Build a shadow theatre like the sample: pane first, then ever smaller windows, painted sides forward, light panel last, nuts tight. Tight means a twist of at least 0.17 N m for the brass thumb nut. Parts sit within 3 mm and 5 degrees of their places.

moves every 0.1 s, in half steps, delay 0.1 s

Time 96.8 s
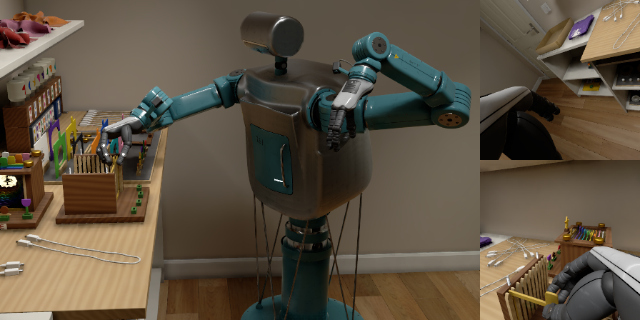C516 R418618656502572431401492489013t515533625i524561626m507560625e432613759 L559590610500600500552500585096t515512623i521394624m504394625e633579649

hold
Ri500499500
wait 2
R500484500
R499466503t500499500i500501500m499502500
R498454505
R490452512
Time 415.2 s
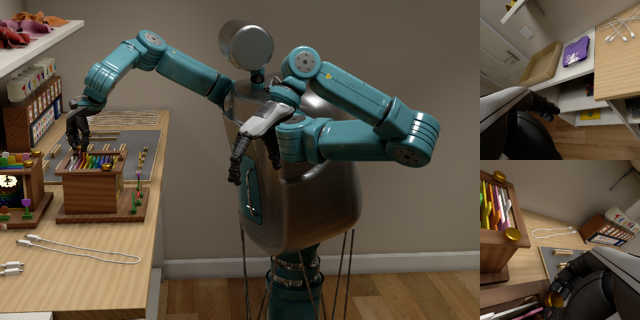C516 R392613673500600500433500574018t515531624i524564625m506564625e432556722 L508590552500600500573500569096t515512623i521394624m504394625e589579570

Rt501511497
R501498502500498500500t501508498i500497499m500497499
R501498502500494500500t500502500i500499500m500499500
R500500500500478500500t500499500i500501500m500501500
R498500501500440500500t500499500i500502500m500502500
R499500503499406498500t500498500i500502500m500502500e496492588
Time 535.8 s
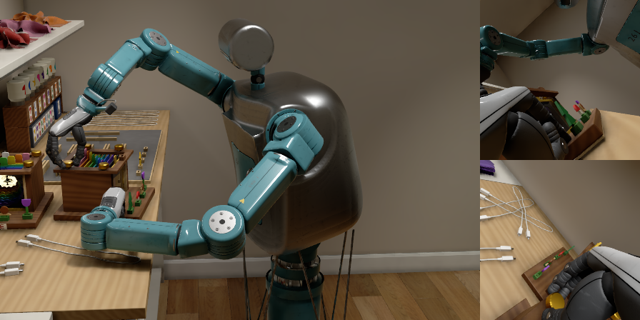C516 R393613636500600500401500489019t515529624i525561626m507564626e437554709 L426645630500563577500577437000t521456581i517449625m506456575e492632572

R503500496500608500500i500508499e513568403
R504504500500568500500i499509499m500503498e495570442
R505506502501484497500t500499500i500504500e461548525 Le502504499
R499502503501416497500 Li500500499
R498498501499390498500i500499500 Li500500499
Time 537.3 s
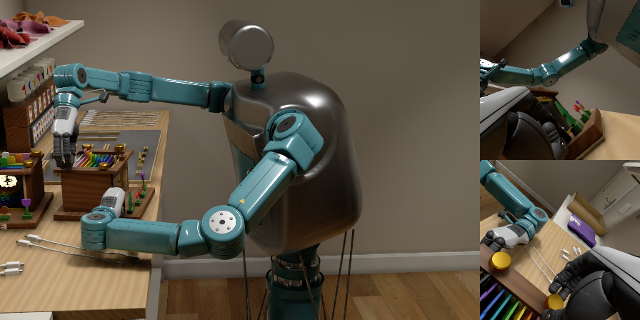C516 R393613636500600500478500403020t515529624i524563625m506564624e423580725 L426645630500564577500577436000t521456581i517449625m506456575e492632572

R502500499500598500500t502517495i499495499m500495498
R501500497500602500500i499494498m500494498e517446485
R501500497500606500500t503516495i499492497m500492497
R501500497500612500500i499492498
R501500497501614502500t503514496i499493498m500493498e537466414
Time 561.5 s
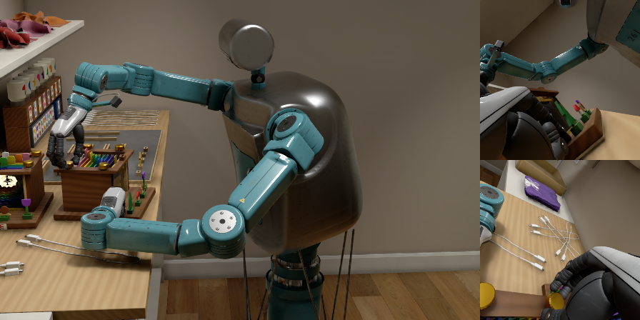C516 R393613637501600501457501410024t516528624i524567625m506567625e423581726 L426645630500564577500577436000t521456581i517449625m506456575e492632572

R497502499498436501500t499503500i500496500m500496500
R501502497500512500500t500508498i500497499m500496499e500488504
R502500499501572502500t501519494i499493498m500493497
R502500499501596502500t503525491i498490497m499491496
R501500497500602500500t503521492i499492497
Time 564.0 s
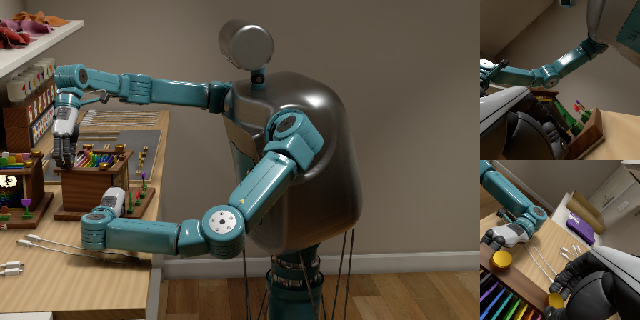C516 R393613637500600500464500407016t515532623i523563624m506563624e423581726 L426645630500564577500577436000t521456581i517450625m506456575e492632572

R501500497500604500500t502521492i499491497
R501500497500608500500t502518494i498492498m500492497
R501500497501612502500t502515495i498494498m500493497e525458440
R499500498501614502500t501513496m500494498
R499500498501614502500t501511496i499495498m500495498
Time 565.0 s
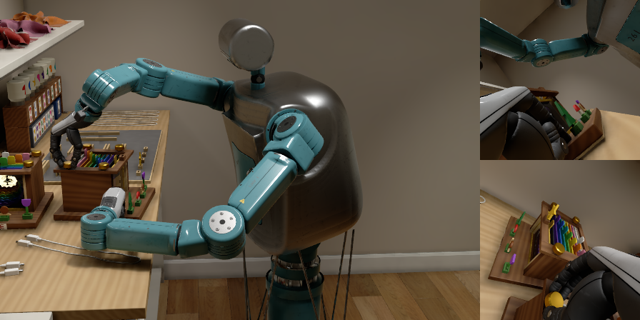C516 R393613636500600499412500547017t515532624i524564625m506564624e436571695 L426645630500563577500577437000t521456581i517449625m506456575e492632572

R502500499502500499500t501511497
hold
hold
R500500500500494500500t500507498i499495499m500496499
R500500500500484500500t500502500i500499500m500499500 Li499499499
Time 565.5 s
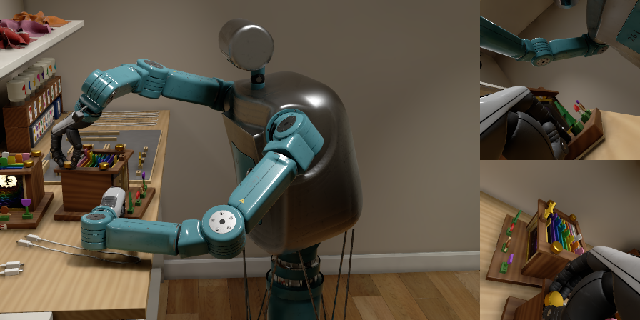C516 R393613636500600500412500547017t516532624i524564625m506564624e436571695 L426645630500564577500577436000t521456581i517449625m506456575e492632572

R498500501500448500500t500499500i500501500m500501500
R498500501500412500500t500499500i500501500m500501500
R499502503499394498500t500498500i500502500m500502500e453496605
R501502502499390498500
R498500501499388498500i500501500
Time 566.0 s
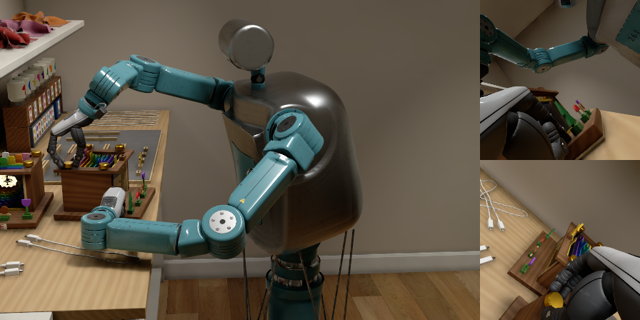C516 R393614636500600500401500483022t516529624i524566625m506566625e427571716 L426645630500564577500577436000t521456581i517449625m506456575e492632572

R498500501500388500500i500499500
R498500501500392500500i500499500m500499500e482538548
R497500499499398498500t499501500
R496500500499400498500 Li500500499
R496502500500400500500t500512497i499495499m500495498
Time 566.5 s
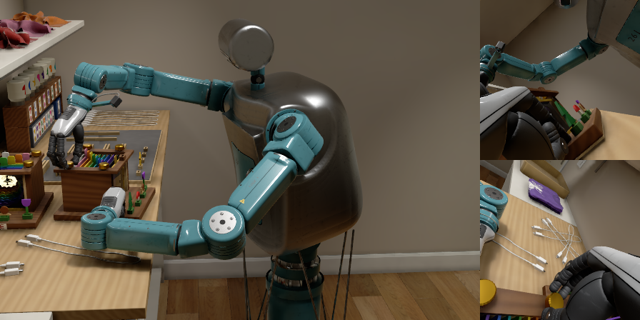C516 R393613637500600501469501405022t516529624i524566625m506566625e422581726 L426645630500564577500577436000t521456581i517449625m506456575e492632572

R497502499498448501500t502522493i499490497m500491496
R499502498498526501500t502524491i499489497m499490496e499486516
R499500498501582502500t501522492i499492497
R501498497501600502500t501520493i499493498m500492498
R501498497500604500500t501518494m500493498
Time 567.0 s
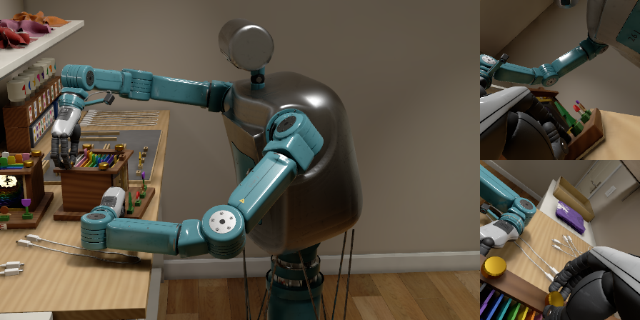C516 R393614637500600501456501410016t515533623i524562624m505564624e423578727 L426645630500564577500577436000t521456581i517450625m506456575e492632572

R501498497500608500500t502517494i499494498
R499500498500612500500t502515495e525458435 Li499499500
R499500498500614500500t502513496i498495499m500494498
R500498500501614502500t502509498i499497500m500496499
R500498500501614502500t500503500i500499500m500499500e549494389
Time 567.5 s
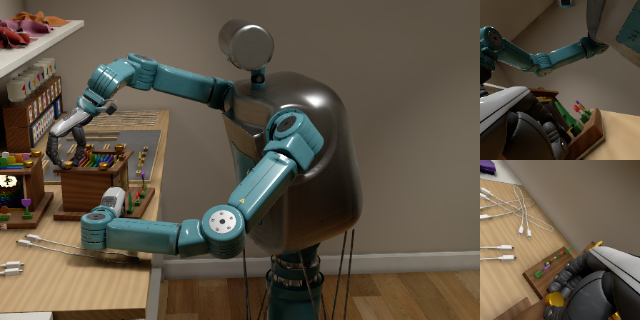C516 R393614636501600500400501500017t515532624i524563625m506565625e430569709 L426645630500564577500577436000t521456581i517449625m506456575e492632572

R500500500501594502500t499500500i500500499m500501500
R500500500500512500500t499499499i500501499
R501500502500430500500t500498499i500501499m500501499
R500500504500392500500i500501500m500501500e453496605
R501500502500386500500
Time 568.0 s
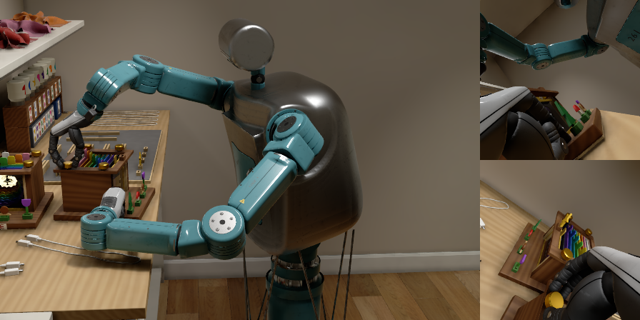C516 R393613637500600500400500494022t514529623i524566624m506567624e429569711 L426645630500564577500577436000t521456581i517450625m506456575e492632572

R500500500499384498500m500499500
R500502500499386498500e473534575
R497500499497390499500
R499498498497394499500t501499501i499500501m501501501
R497500499498398501500t501497501i500497501
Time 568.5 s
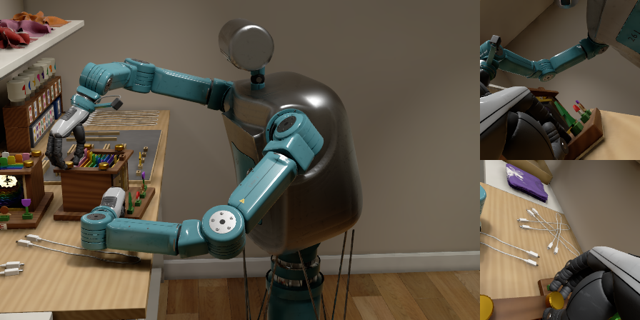C516 R393613637501600500444501417022t515529623i524566625m506566625e423578727 L426645630500564577500577436000t521456581i517449625m506456575e492632572

R496502500500400500500
R497502499500450500500t501507499i499497499m500496499
R502502499500528500500t501519494i498493497m499490496e500484518
R501500502501582502500t500501500i500499500m500499500
R502498499501598502500t501509498i500494499m500497499
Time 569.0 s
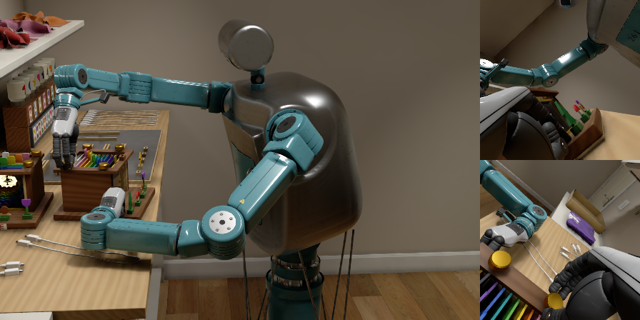C516 R393614637501600501473501404017t515531623i523563625m506564625e423579726 L426645630500564577500577436000t521456581i517449625m506456575e492632572

R501498497498600501500t502516495i499489497m500492497
R500500500498604501500t503519494m499490496
R500500500500610500500t503517495m499490496e526454442
R499498498500614500500t502513496i498492498m500491497
R499498498500614500500t502511497i498493498m500492498
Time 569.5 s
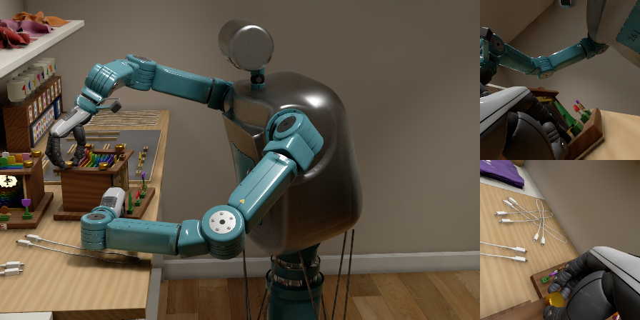C516 R393614636500600500406500467015t515532624i524561625m506564625e428568715 L426645630500563577500577437000t521456581i517449625m506456575e492633571

R499498498498614501500t502510497i498494498m500494498 Li500500499
R502498499500606500500t502508498i499494498m500495498 Li500500499
R504498500500568500500t501507498i499495498m500496498
R504500500500526500500t501505499i499496499m500497499
Rt501504499 Li500500499
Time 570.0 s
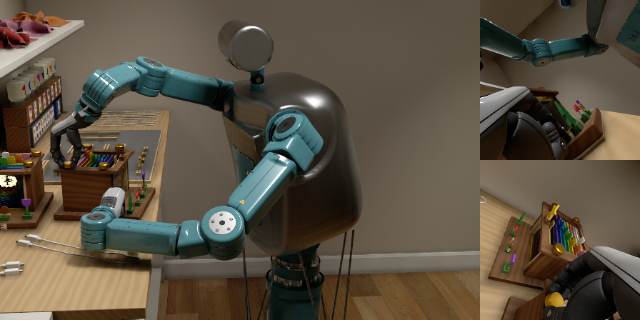C516 R393614636500600500412500547017t516531624i524562625m506565625e437570695 L426645630500563577500577437000t521456581i517449625m506456575e492633571

Li500500499
Rt500504499
R502500499499496498500t500502499i500498499m500498499
R501500502499492498500t500499500i500501500m500501500
R501500502499464498500
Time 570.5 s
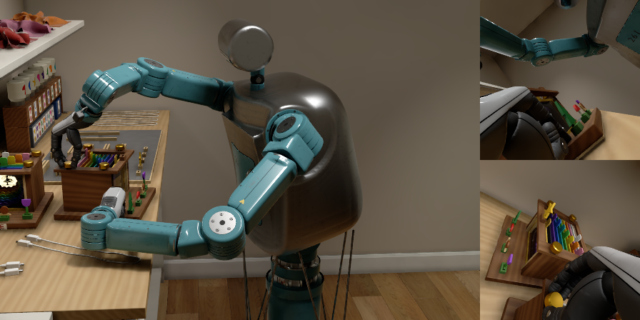C516 R393613637500600500411500546019t516530624i525563626m506565625e436570696 L426645630500563577500577437000t521456581i517449625m506456575e492633571

R501500502501422497500t500498500i500502500m500502500
R499500503499396498500t500498500i500502500m500502500 Li500500499
R498502501500390500500t500497500i500502500m500502500
R500502500500388500500t500498500m500501500
R500500500499388498500i500502500
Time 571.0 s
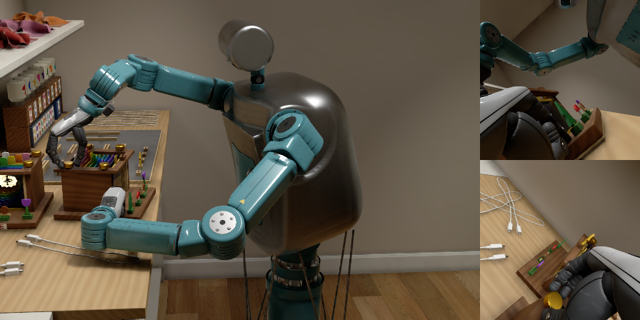C516 R393613637500600501408500461025t516527624i524566626m506568625e426572719 L426645630500563577500577437000t521456581i517449625m506456575e492633571

R498500501499390498500e479536556
R497502499499394498500
R497500499499398498500t499503501i499495500m500495500
R496502500499400498500
R497502499497424499500t499504501m500495500
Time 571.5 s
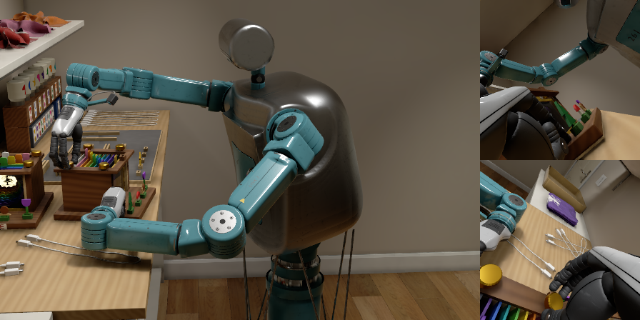C516 R393613637500600501479501402021t515528625i524564626m506565626e422582725 L426645630500564577500577436000t521456581i517450625m506456575e492632572

R499502498498498501500t500504499i500497499m500498499
R500500500501568502500t501509497i500496498m500497498e499470530
R501500502501598502500t501510497
R502500499500602500500t501508498
R501498497500606500500t501510497i499494499m500494498
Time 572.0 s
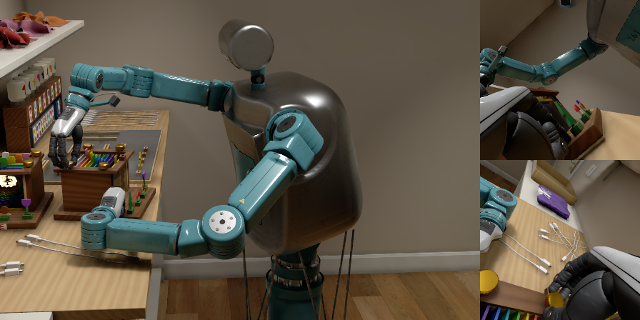C516 R393614637500600501430501429018t515531624i524562625m506564625e423577726 L426645630500563577500577437000t521456581i517450625m506456575e492632572

R501498497500612500500t502512496i498493498m500492497e524456445
R501498497498614501500 Li500499499
R502498499500614500500t502510497i499494498m500494498e537474407
R502498499500614500500t501504499i500498499m500498499
R502498499500610500500t499500500i501500500m500501500
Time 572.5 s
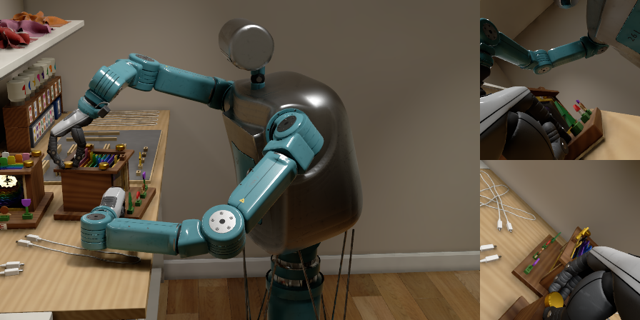C516 R393614637500600500401500514017t515531624i524562625m506564625e431569706 L426645630500563577500577437000t521456581i517449625m506456575e492632572

R502498499500540500500t500499500i500501500m500501500
R503500501502452499500t500499500i500502500m500501500e480488544
R502500504502402499500t500497500i500503500m500501500 Li500500499
R501500502500390500500i500503500m500502500 Li500500499
R500500500499388498500t500498500m500501500
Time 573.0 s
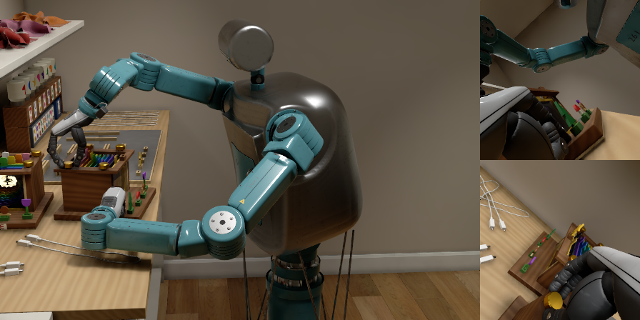C516 R393613637500600500404500471024t514528624i524566625m506568625e428570715 L426645630500564577500577436000t521456581i517449625m506456575e492633571

R498502501499388498500i500502500e472528577
R498502501499392498500t501499500
R498500501500396500500t501500500i499500500
R497500499500398500500t501504500i499496500m500495500
R497500499499400498500
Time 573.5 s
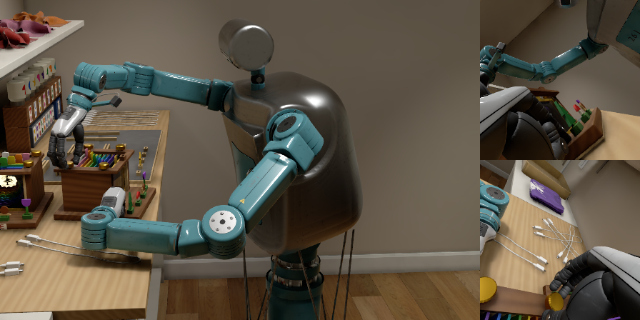C516 R393613637500600501461501408024t515528624i524566625m506567625e423579727 L426645630500564577500577436000t521456581i517449625m506456575e492632572

R499502498497436499500i500496500
R497502499498514501500t500507498i500498499m500497498
R500500500501576502500t501518494i499494497m500493496e503464528
R502500499500598500500t502523492i499492497m499491496
R500500500500600500500t503520493m499490496
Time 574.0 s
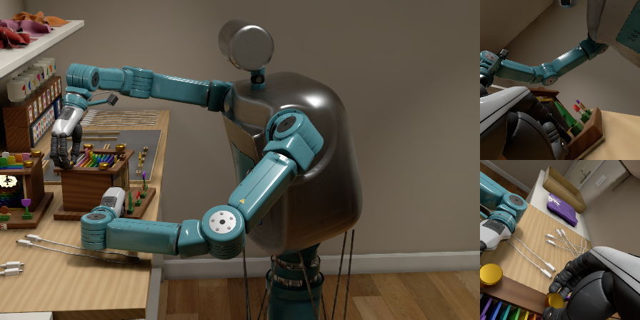C516 R393614637500600500446500416017t514531623i524562624m507565625e423577727 L426645630500564577500577436000t521456581i517449625m506456575e492632572

R499500498500606500500t503517495
R499498498500610500500m500489496e526456437
R499498498500612500500t506517495
R500498500500612500500t507518494i498493498m500488495
R500498500499612503500t508516495i498494499m499488495
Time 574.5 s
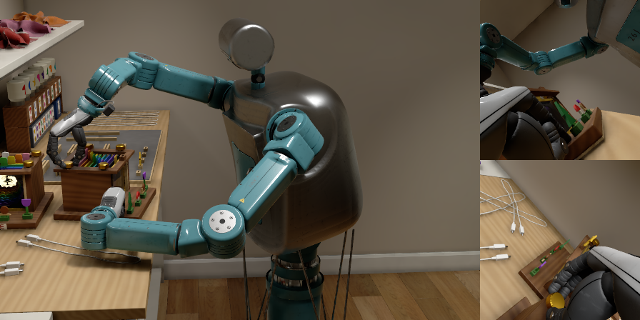C516 R393614636501600500400501498015t513533623i524560624m507566626e430569710 L426645630500563577500577437000t521456581i517449625m506456575e492632572

R499498503501606502500t505513496i498496499m499489496
R503500505500568500500t503511497i499498500
R505500506t499507498i500501500m499489496 Li500501499
Rt498503499m499489496 Li500501499
Rt497502499i500502500m499490496 Li500501499
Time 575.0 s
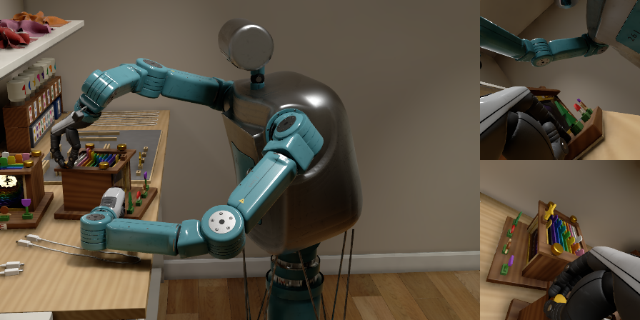C516 R393613636499600499412499547012t518537623i523559624m507567626e436571695 L426645630500563577500577437000t521456581i517448626m506456575e492632572

Rt497501499i500502500 Li500501499
R505500502501500497500t498501499i500501500m499493497 Li500502499
Rt500501500i500499500m500498499
Rt501501500i500499500m500501500 Li500502499
R503502501t501500500i500501500m500501500 Li500502499
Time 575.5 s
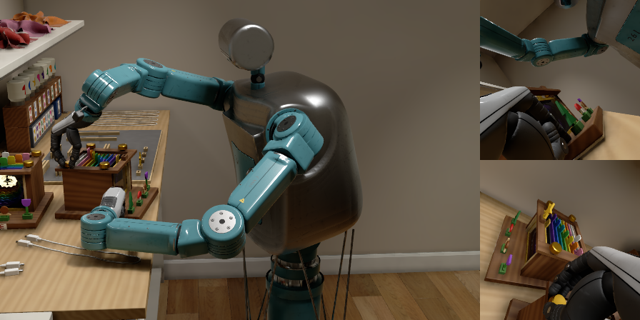C516 R393613637499600500412499547014t518535623i523560624m507569626e436571695 L426645631500563577500577437000t521456581i517449625m506456575e492632572

Rt500498500i500502500m500501500
Rt499497500i500502500m500502500
R502502499t499492500i500506500m500505499
Rt498491501i500509501m499505499
Rt498492501i500510501m499502499
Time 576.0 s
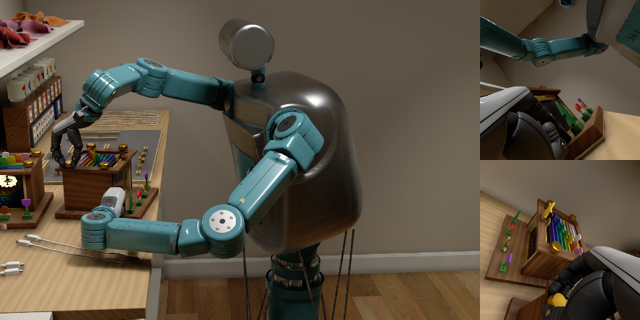C516 R394613637500600500412500547029t517527623i524568625m507574626e436571695 L426645631500563577500577437000t521456581i517449625m506456575e492632572

Rt498494501i500505501m499498500
hold
R498500505m500498500
R499500512t499499500
hold
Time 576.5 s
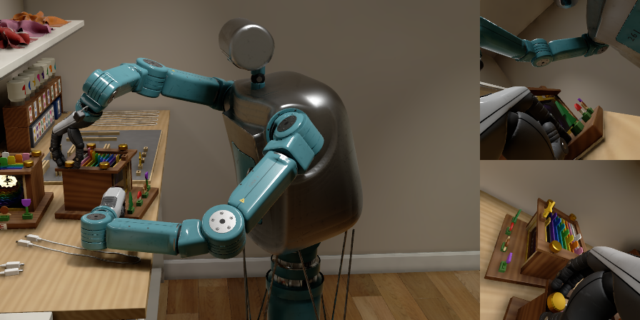C516 R394613638500600500412500547034t516523624i524572625m506572626e435570697 L426645630500563577500577437000t521456581i517449625m506456575e492632572

hold
Li500501499
Li500501499
R500500500500498500500t500502500i500497500m500497500 Li500501499
R500500500500488500500i500499500m500498500 Li500501499
R498498501500474500500t501511498i500495499m500494498 Li500501499
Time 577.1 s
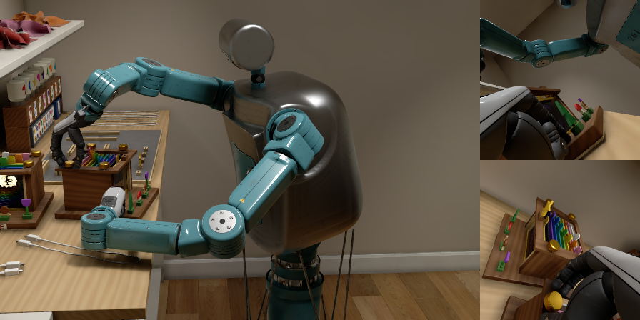C516 R394613638500600500411500545032t515523624i524570625m506570625e435570698 L426645630500563577500577437000t521456581i517450625m506456575e492632572

R498498501500444500500t500499500i500499500m500499500 Li500501499
R500498500500414500500t500507499i500496499m500496499 Li500501499
R498500501500402500500t499497501i500500501m500501501 Li500501499
R498502501499400498500t500503500i500499500m500498500
R500502500499398498500t499497501i500501501m500501501
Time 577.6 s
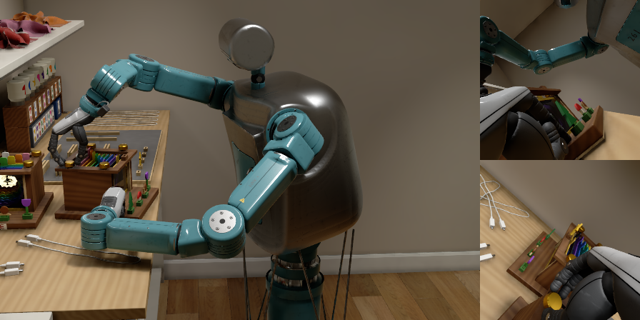C516 R393613638500600500402500481024t516528624i524567625m506567625e426571718 L426645630500563577500577437000t521456581i517450625m506456575e492632572

R498500501499398498500m500501500e478530567 Li500500499
R498500501499398498500 Li500500499
R497500499500406500500 Li500500499
R497500499498440501500t500499500 Li500500499
Li500500499
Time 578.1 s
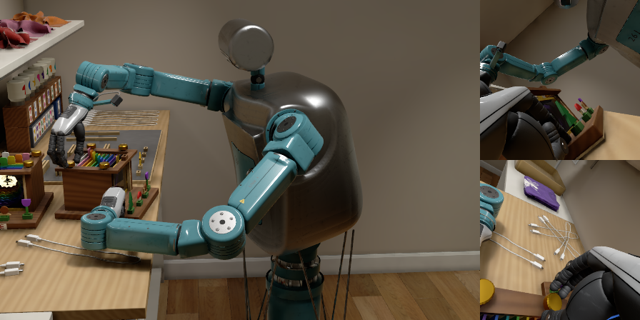C516 R393613638500600500452500412027t515526624i524568626m506568625e422580728 L426645630500564577500577436000t521456581i517450625m506456575e492632572

hold
Rt500503500i500496500m500498500
Rt500505500i500494500m500495500 Li500500499
Rt500505500i500493499 Li500500499
Rt501500500m500495500 Li500500499
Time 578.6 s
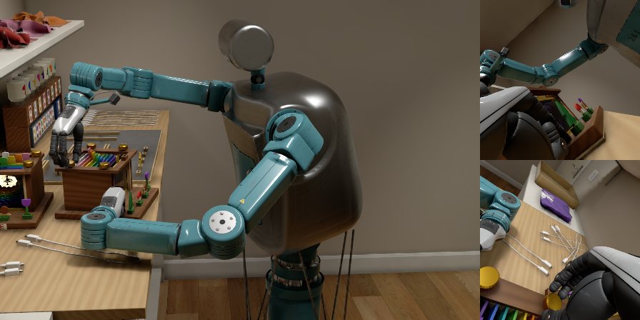C516 R393613639500600500456500410021t515528625i524564626m506565625e422580729 L426645630500564577500577436000t521456581i517450625m506456575e492632572

Rt501505499m500498499 Li500499499
Rt501515496i499493498m500494498
Rt502525491i498489496m499491495
Rt502525491i498488496m499490496
R497500499500502500500i498487496m499489496
R497502499500512500500t502522492m500490496
R499504498500528500500i498488496
